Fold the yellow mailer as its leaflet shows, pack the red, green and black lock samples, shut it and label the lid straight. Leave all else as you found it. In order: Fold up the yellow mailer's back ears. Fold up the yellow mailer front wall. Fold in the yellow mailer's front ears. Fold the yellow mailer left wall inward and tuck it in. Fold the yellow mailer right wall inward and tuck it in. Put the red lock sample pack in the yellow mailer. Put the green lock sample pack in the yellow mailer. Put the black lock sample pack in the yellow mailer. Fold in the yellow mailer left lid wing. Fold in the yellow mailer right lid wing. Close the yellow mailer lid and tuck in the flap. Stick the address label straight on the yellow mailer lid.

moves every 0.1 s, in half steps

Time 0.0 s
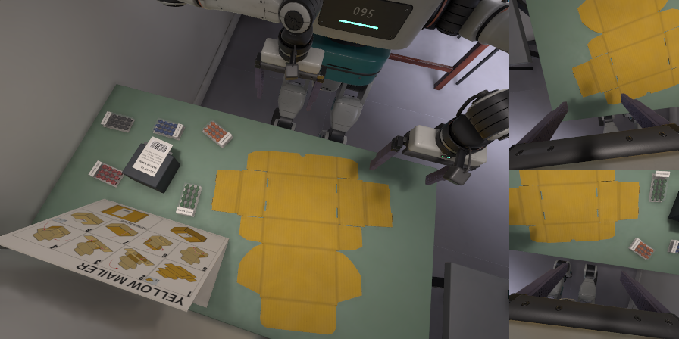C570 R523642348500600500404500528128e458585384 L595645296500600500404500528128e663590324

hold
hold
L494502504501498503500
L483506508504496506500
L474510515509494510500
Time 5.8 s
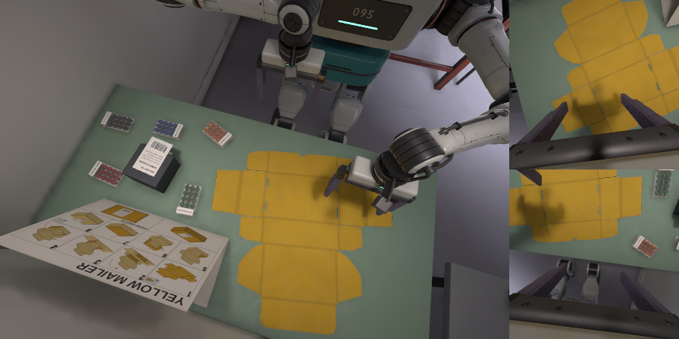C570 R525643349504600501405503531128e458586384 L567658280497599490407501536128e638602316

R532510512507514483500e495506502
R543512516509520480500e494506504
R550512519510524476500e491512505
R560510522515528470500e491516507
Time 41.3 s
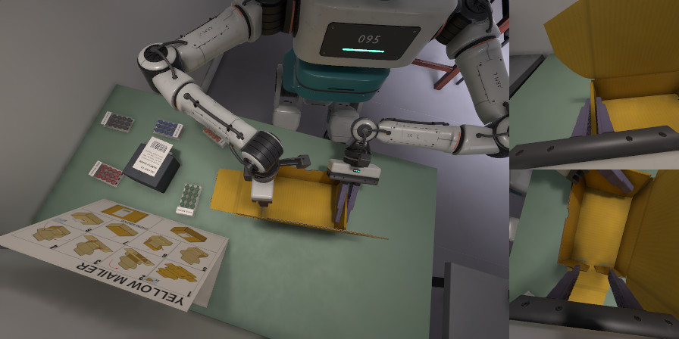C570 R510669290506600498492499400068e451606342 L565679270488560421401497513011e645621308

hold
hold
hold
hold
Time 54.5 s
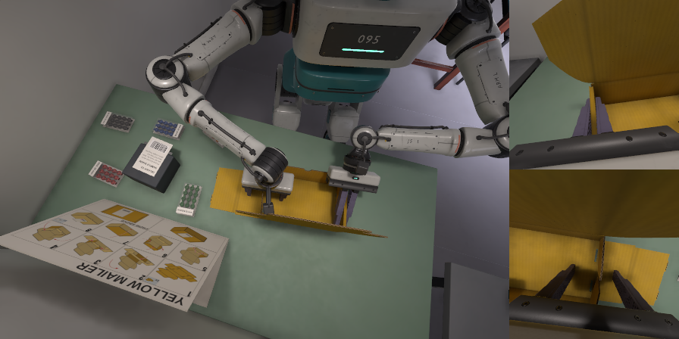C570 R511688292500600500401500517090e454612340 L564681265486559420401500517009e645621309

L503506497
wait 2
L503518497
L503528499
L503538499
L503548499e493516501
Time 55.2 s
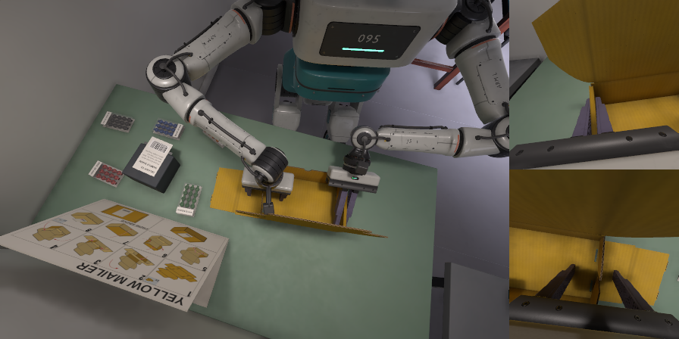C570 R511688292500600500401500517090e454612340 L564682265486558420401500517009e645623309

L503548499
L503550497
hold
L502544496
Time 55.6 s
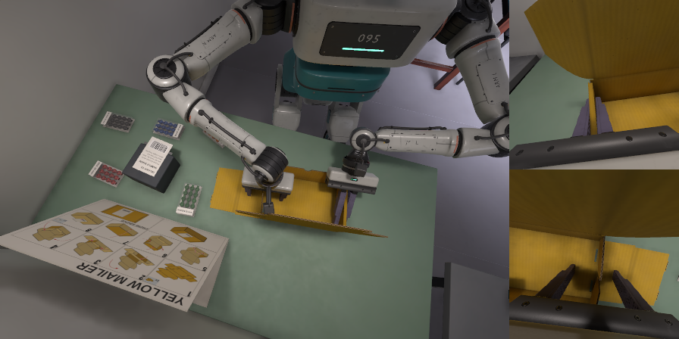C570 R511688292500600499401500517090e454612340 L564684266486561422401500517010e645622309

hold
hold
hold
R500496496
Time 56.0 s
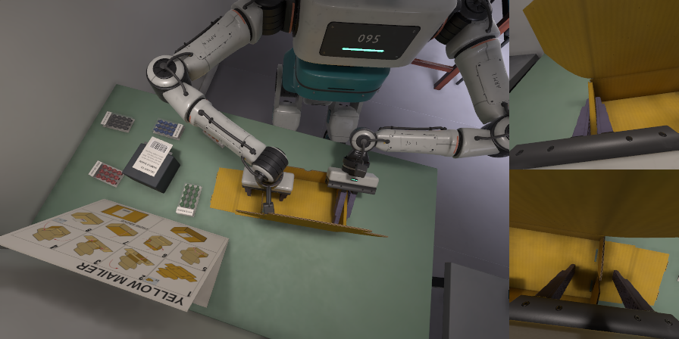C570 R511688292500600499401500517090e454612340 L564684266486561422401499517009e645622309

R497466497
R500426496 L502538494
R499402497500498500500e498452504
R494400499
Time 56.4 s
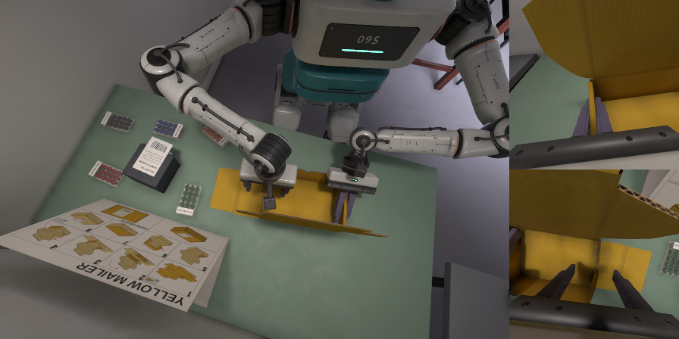C570 R510671292500600499401500516090e453606340 L564684266486561422401499517009e645623309

R480410500502498501460
R446444505502496501460
R412480512503496499460
R398500515503498499500
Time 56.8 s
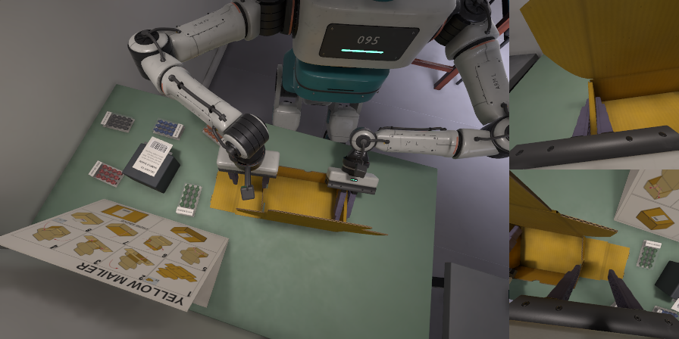C570 R496660294501600500401501514057e447602348 L564684266486561422401500517009e645623309

R398506515502498501460
R402520515501498503460e465506561
R408536511499498502460
R428562506500498500460
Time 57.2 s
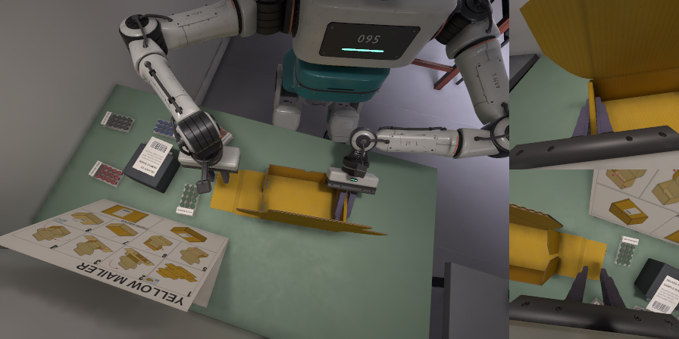C570 R476665298500600499401501512019e439604362 L564684266486561422401500517009e645622309

R447588506502498501470
R455598504502498501500
R457590503500498500500
R473556502499498502500
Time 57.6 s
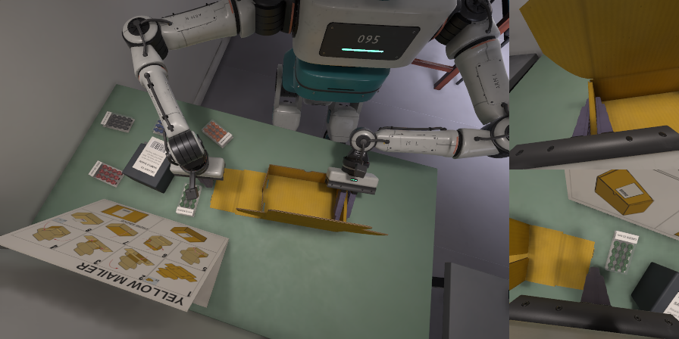C570 R466684300500600500401500510000e437610368 L564684266486561422401500517009e645622309

hold
hold
hold
hold
hold
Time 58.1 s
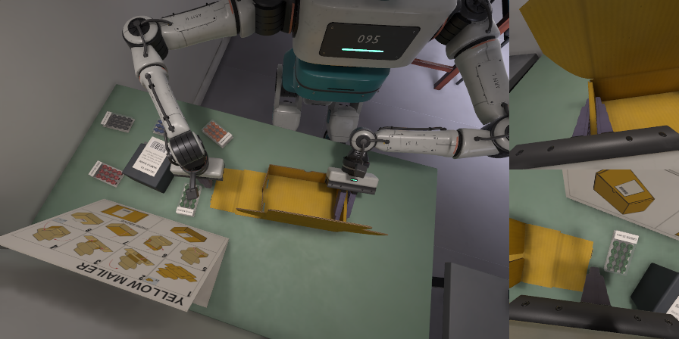C570 R466684300500600499400500510000e436611368 L564684266486561422401500517009e645622309

R500516496 L502526494
R500528496 L502516494
R503524499 L502514494
R505514498
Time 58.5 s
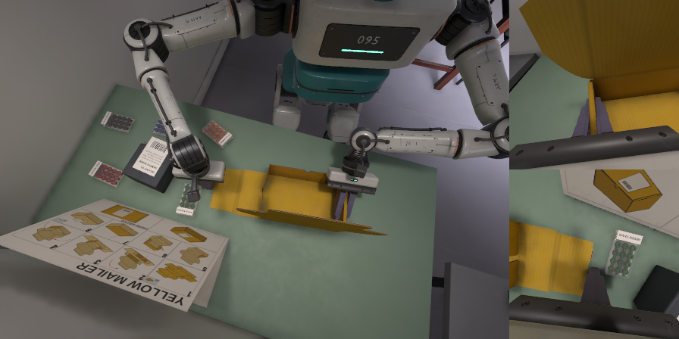C570 R466688299500600500400500510000e437612368 L564684266486561422401500517009e645622309

R512508497 L501512494
R517504496498500499500
R515500496489500500500
R512492497480500502500
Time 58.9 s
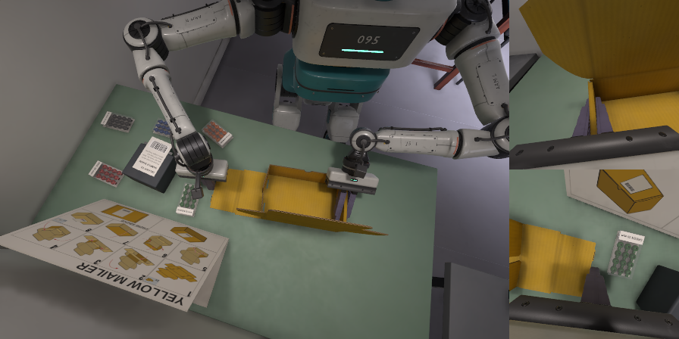C570 R467688299498600494401499510000e436612369 L564684266486561422401500517009e645622309

R512484497472500503500
R517476496469502502500
R521468496477506499500
R528462495487508494500
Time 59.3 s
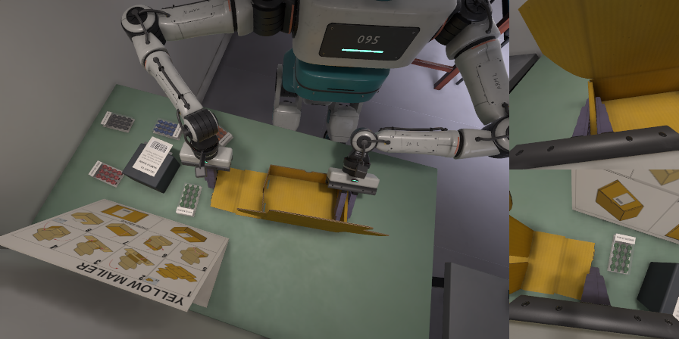C570 R469682299494597476401498515000e434611378 L565684266487562422401500517009e646622309

R534462493498506495500
R540466493504502495500
R550476491504498495500e509488463 Le493514501
R561486489503498497540
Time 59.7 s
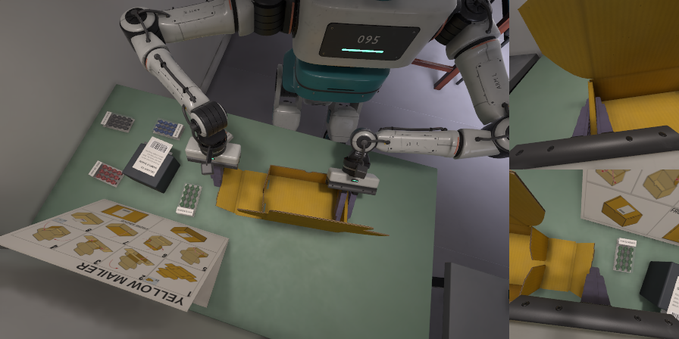C570 R476674297494597477402498518000e435609374 L565684265487562422401500517009e645622309

R571476487502498496540
R566456487502498496540
R557446490499500497540
R550456491499500497540
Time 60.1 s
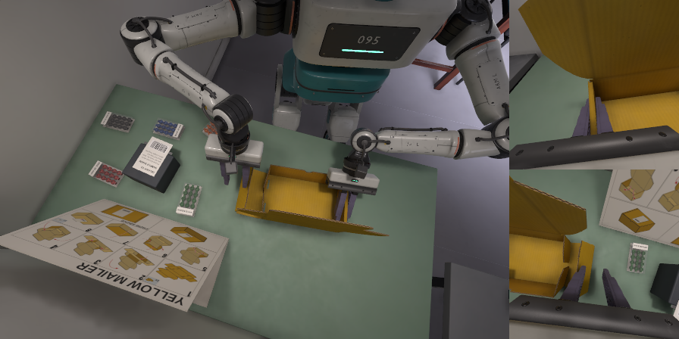C570 R490665295496597477401500517050e439606363 L565684265486562422402500517009e645622309

R548470490499498493540
R550486489498498484521
R555508489494496467500
R557526490493494451478
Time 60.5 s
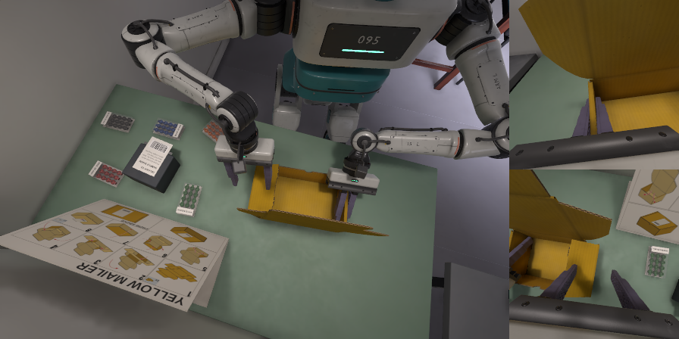C570 R502663293514596475403518514082e440606361 L565684265486562422402500518009e646622309

R560534491491494446500e475526553
R563534486489494450500e484520543
R550530476491498475500e499514502
R531526463493502506500
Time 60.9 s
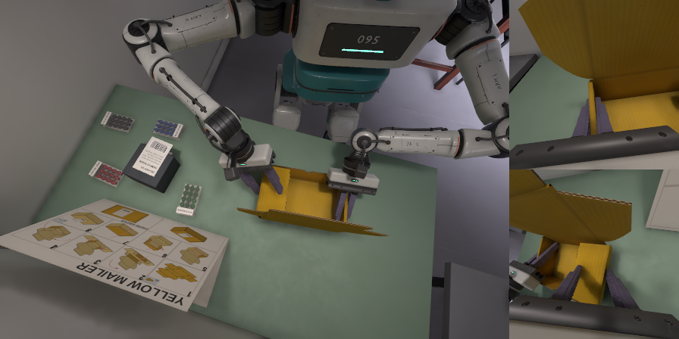C570 R514670289539587469411544510060e437611367 L564684265486562422402500518009e646622309

R516526457493506536497
R501526457491512557493 L499512497
R491526459483514556500
R489528460474510541497
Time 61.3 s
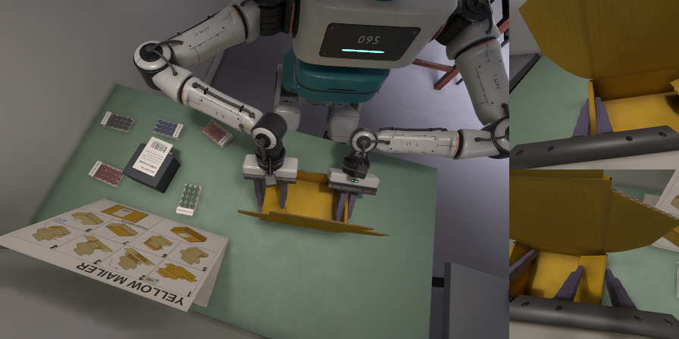C570 R514675280503591459402509515051e447609348 L565684265487562422401500516009e645622309

R487530468468508528500
R491530476465506520488
R488526482461502514500
R488522488459500509486
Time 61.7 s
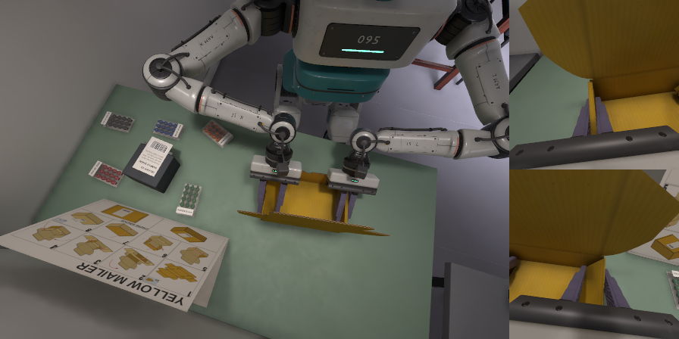C570 R511679276488575435402499517032e450614344 L565684265487562422401500516009e645622309

R479516493457500508500e487532520
R479516498463500506490
R482514497479502504481
hold
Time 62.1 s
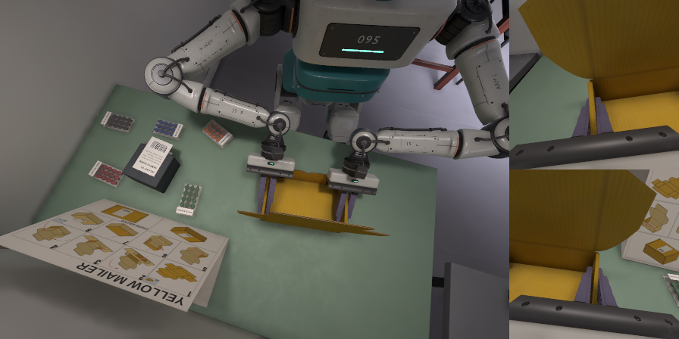C570 R509680275487559420401501516011e448620348 L565684265487562422401500516009e645622309

hold
R495508496
R497518497
R497528497
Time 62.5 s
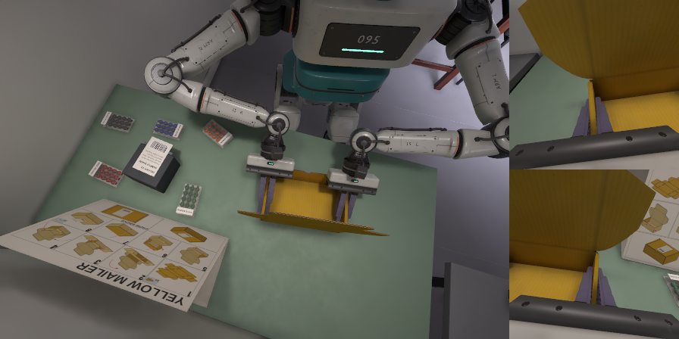C570 R508681275487558419401501516009e447621349 L565684265487562422401500516009e645622309

R497538497
R497546497
R498550499
R498554499
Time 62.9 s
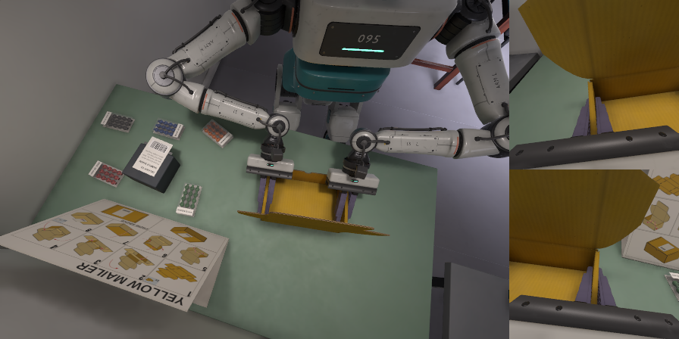C570 R508683275487559420401500516010e448622348 L565684265487562422401500516009e645622309

hold
R497544497
hold
hold
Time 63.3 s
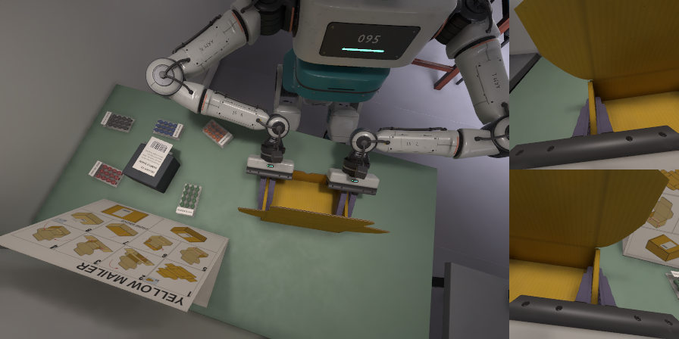C570 R508684276487561422401500516009e448622348 L565684265487562422401500516009e645623309

R497514497495502502532 L495498502491502501533
R498492499 L496488505
R498486499493502501500 L496484505
Re501498498
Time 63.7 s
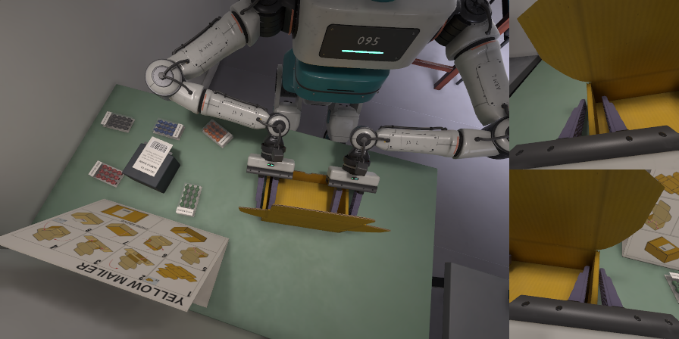C570 R508682276487560421401500516034e448622348 L565682266487560421401500516042e645622309

hold
hold
hold
hold
hold
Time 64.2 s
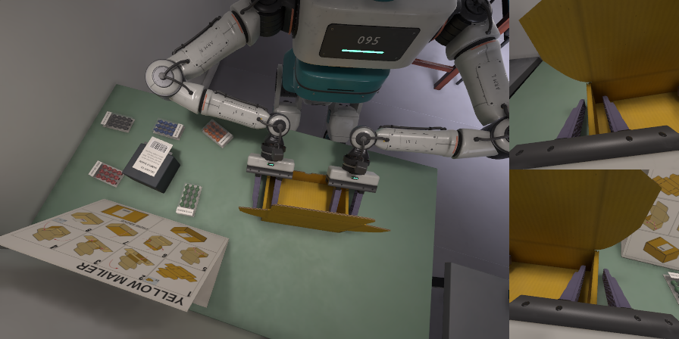C570 R508682276486559420401500517041e448621348 L564682266487559420401500517042e645622309

hold
hold
R500500504 L499498502
hold
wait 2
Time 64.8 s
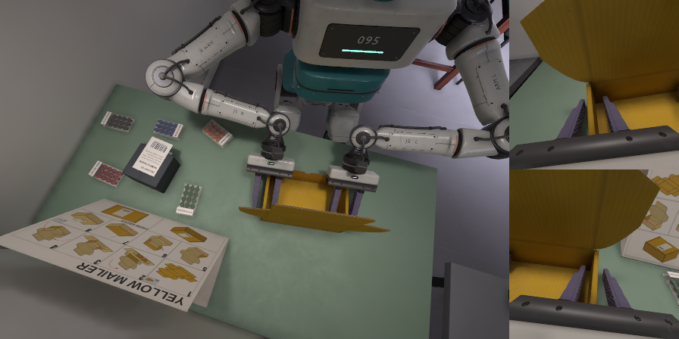C570 R508682276486559420401500517041e448622348 L564682266487559420401500517042e645622309

R501478513 L503478514e503482497
R505450528 L508452532
R518422540501504498500e499470493 L518428549504500500500
R532408542501508498540e522462464 L531416564512498498500
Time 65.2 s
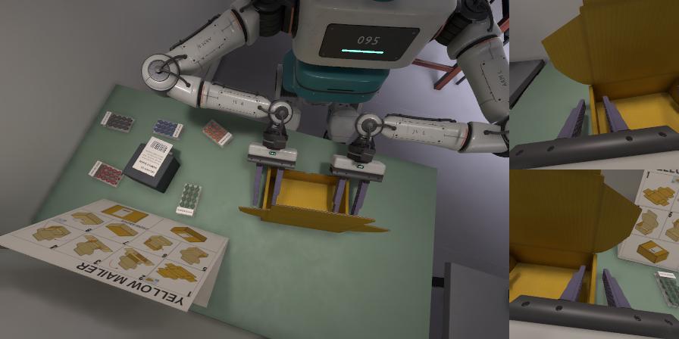C570 R510672282486559421402500518041e447618349 L566672273486560421401500517042e647617308

R558410523502518496540 L557426570528496497500
R579422499503530493540e616476382 L580448571544496493500
R579432484505534493540 L597468568551496492500
R550440480505532493535 L603480568553494492500
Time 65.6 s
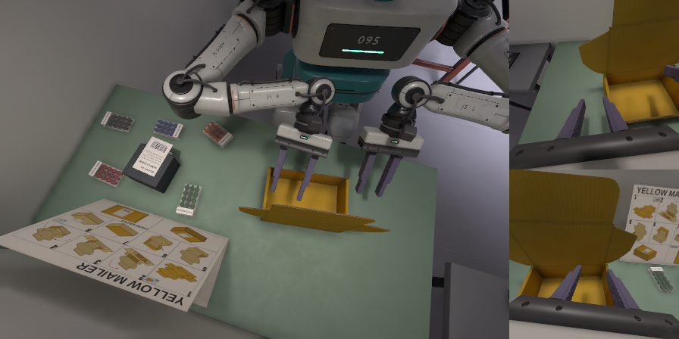C570 R524654283474562426407504536071e467611328 L583659288491580441401499514042e662607313

R476462494503532493500e523394492 L606484567553494492500e595478554
R408486511503532493500e455366544 L606486567553494492500e588482559
R378496520504534491500e429408570 L606484567553494492500
R376502521507534490500e425460572 L601484565553494494500
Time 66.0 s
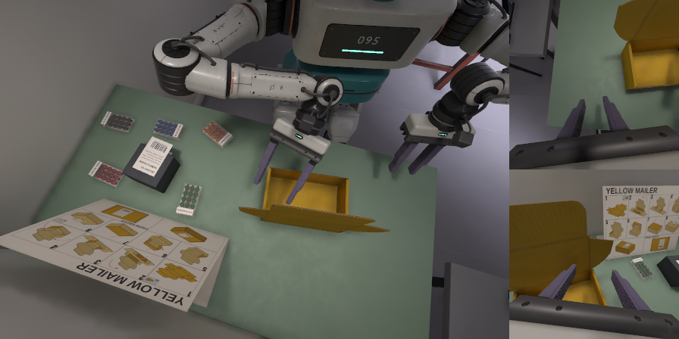C570 R510649284460566436419508559084e463591334 L606656303497597476401499510042e682603326

R378500521506532492500e427492573 L584488553544496495500
R378502521506532492500 L561492539533498494500
R378502520506534492500 L533496520517498496500
R378500520505534493500 L511500505505498498500
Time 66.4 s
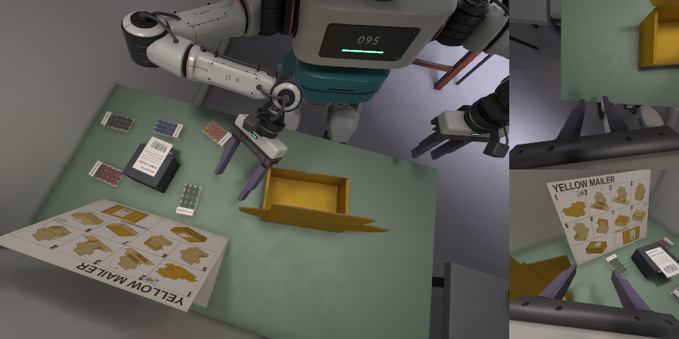C570 R483649289451572451437510577084e447593351 L619653312499600499400499508042e690603334

R378498520504532495500e456518572
R378500520505532493500e464516569 L498500499
R380500520505534493500e469522563
R378500520505534493500e476520555
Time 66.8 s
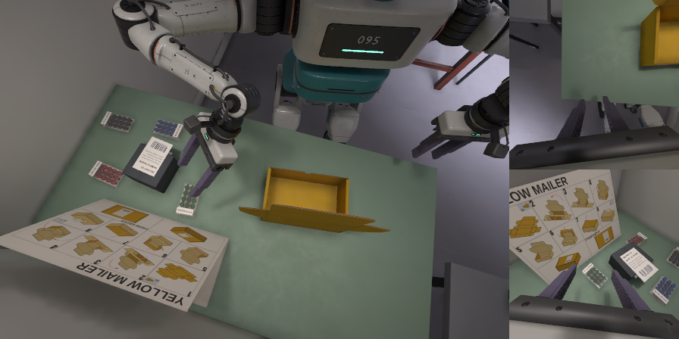C570 R455649293444576467460510591084e438597367 L619653312500600500400500508042e689603334

R378500520505532493500e484514548
R380500520502532494500
R380500520502534494500
R380504520505534493500 L500500500
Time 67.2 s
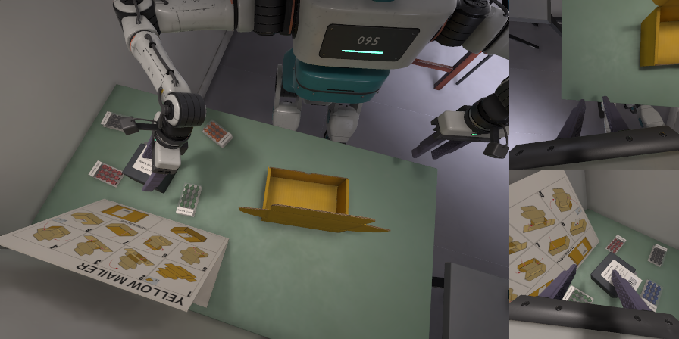C570 R428649298443581484485508598084e435601376 L620653312500600500400500507042e689604334

R381516523505532493500
R383526524504532495500
R389540526504532495500
R396554525502532494500
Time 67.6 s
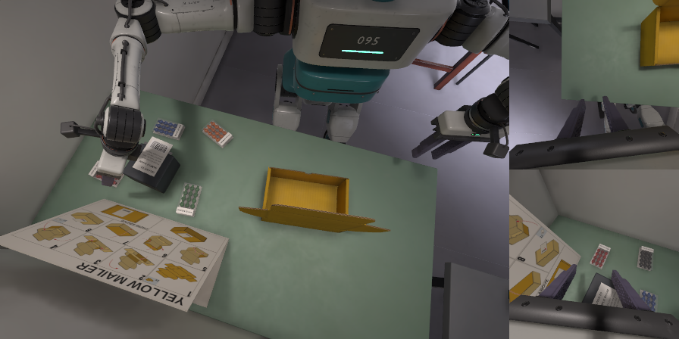C570 R402655303446584502510504599084e434603377 L620654312500600500400500507042e689604334

R399564526502532494500
R408568526504530495500
R435562515503522497500
R462550508501512498500e507504473
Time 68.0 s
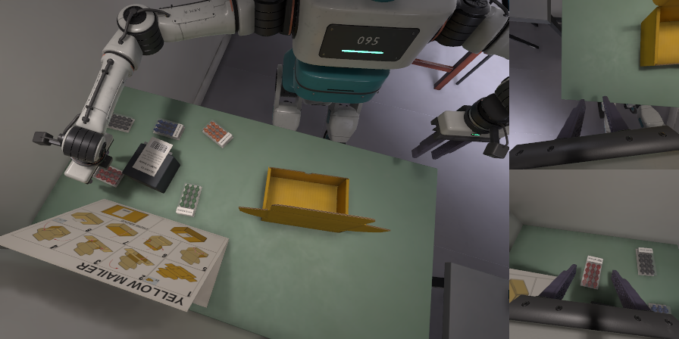C570 R383669309453587516533500595084e436605370 L619654312500600500400500507042e689604334

R484528502500504500500
hold
hold
hold
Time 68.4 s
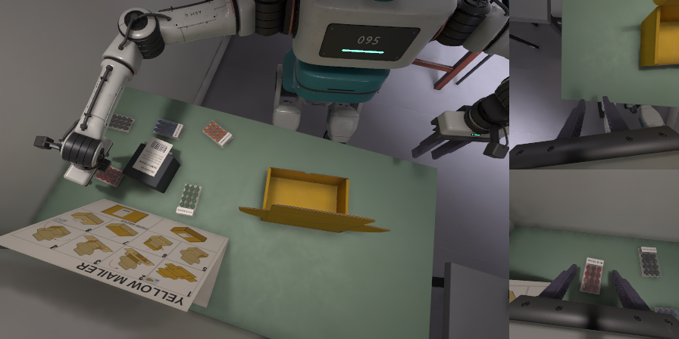C570 R381673310453587517534500594084e436605369 L620654312500600500400500507042e689603334

hold
hold
R501500498
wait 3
R502526501500506500500
R502552501500510500500
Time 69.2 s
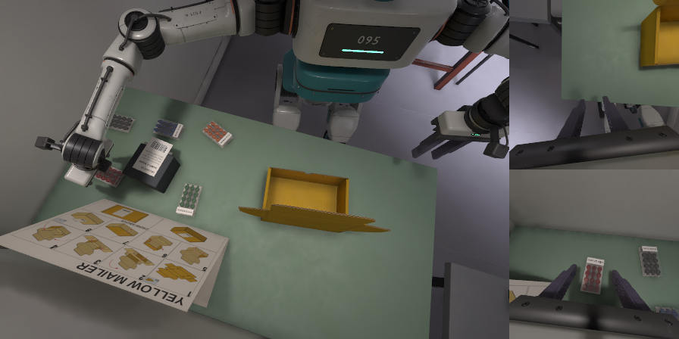C570 R381675309453587518536500593084e437606368 L620654312500600500400500507042e689603334

R500554500500508500500
R500542500
R500530500
R500522500
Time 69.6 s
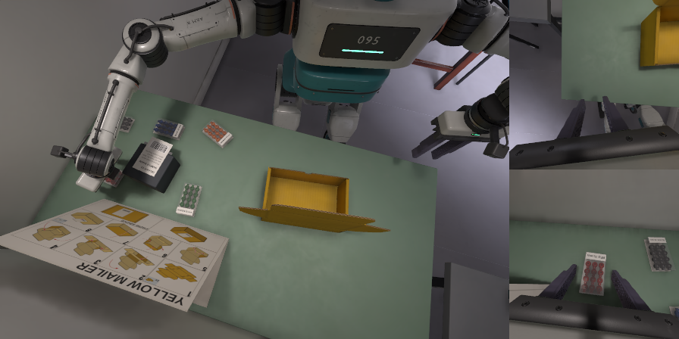C570 R381685310454586520539500592084e438609365 L620654312500600500400500507042e689603334

R500512500
hold
hold
R500500500500500500468
hold
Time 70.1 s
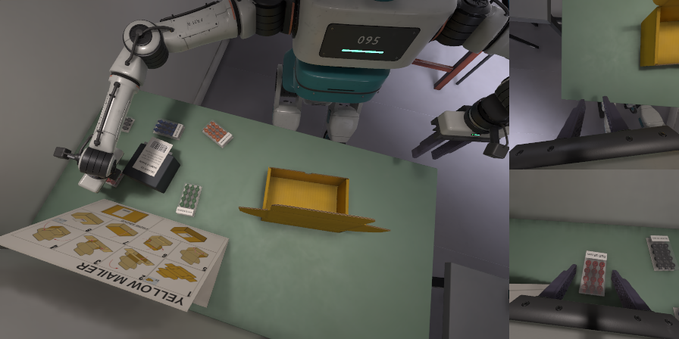C570 R381686309454587519539500592084e438610365 L620654312500600500400500507042e689603334

hold
hold
hold
hold
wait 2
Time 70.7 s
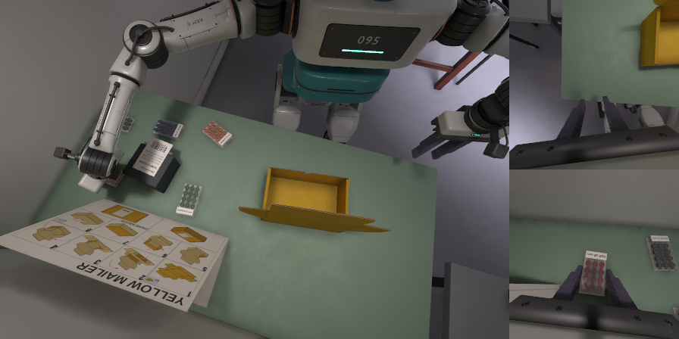C570 R381686309454587520539500592055e438610365 L620654312500600500400500507042e689603334

R500474500
R504444502500498500500
R515414504500490500500
R531394509500478500500
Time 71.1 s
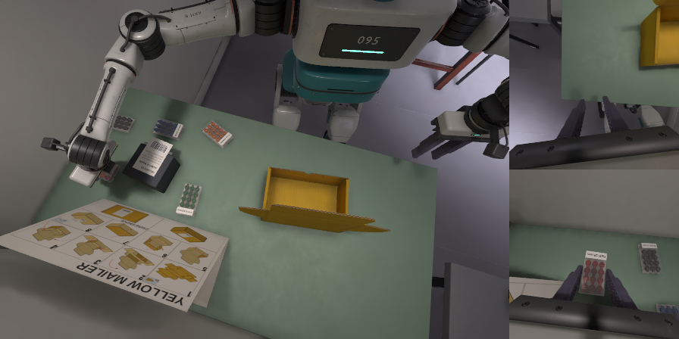C570 R383672310453587517534500594055e436607369 L620654312500600500400500507042e689603334

R551394513500470500500
R567404516500464500500
R587424509502462501500
R604446501503462499500
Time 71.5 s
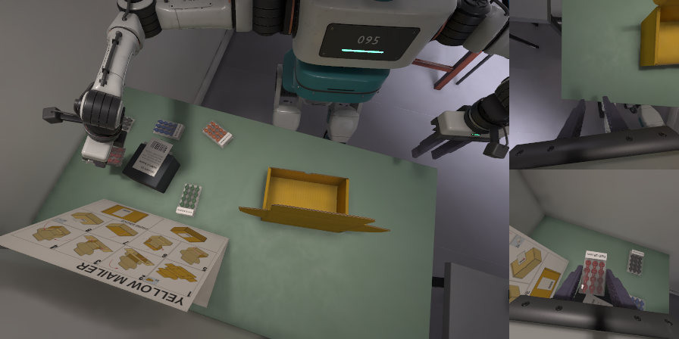C570 R400652313449586502506501600055e433605384 L620654312500600500400500507042e689603334

R614472488503460499500
R618492479501460498500
R619506475501462498500e501490492 Le499500502
R620512473503462499500
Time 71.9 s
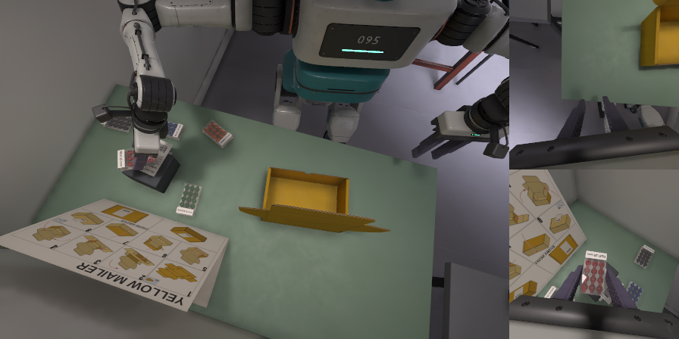C570 R426650308451586487476500597055e433605386 L619653312500600500400500507042e689603334

R623512472501460498500
R623514472501460498500
R623512472501460498500
R623512472502460496500e512476451
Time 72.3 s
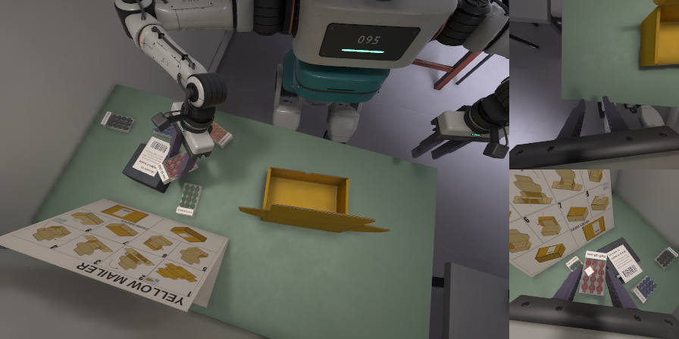C570 R453653302456586473448500585055e434603379 L620654312500600500400500507042e689603334

R621512471502460496500
R619510471501462498500
R620512473501462498500
R620510473501460498500e532478431
